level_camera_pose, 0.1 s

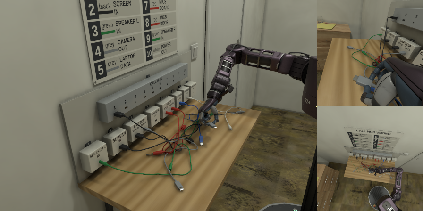R 191 477 871, 15 87 -47, -95 0 -32, 6, tips 16 26 91, 15 51 92, 5 38 53, -8 35 47, -18 35 42. Base. Camera 1422, -2 40 92, 100 5 0
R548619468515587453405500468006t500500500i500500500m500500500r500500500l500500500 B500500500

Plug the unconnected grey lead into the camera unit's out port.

R548619467515587453405500468000t502524484i505478483r500499501 B513552444
